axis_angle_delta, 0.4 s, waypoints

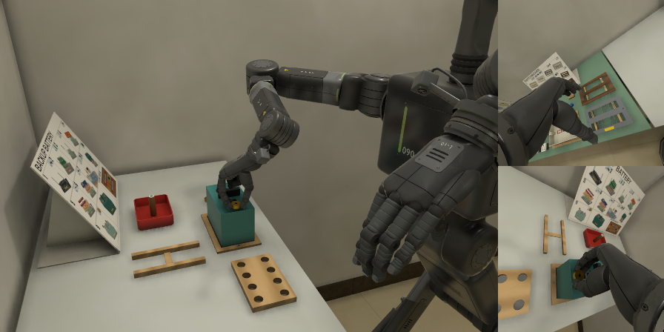R 416 -241 123, 0 1 -100, 79 -61 -1, 16, tips 15 29 124, 24 59 125, 5 61 125, -10 43 56, -22 42 51. L 419 282 339, 0 0 -100, -100 0 0, 96, tips 15 12 123, 21 -106 124, 4 -106 125, -13 -107 122, -28 -104 102. Base. Camera 751 561 627, -38 -82 -42, -91 42 0

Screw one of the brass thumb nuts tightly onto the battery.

right position: -0.2 -0.1 -0.1; rotation: -0.02 0.01 -1.00 53.6; gripper: 0.2; thumb: 0.2 1.2 -0.3; index: -0.1 -0.9 -0.2; middle: 0.0 -0.7 -0.3; ring: 0.0 0.0 0.0; little: 0.0 0.0 0.0
left position: -0.1 0.0 0.0; rotation: -0.98 -0.18 -0.01 0.2
base: 0.0 0.0 0.0
